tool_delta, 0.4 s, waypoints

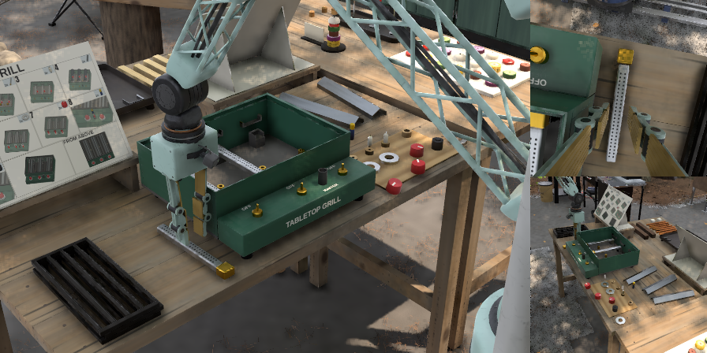R -180 976 1413, 0 100 0, -73 0 -69, 36. Base. Camera 1043, -1 51 86, 100 2 0

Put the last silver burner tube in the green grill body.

R500498540
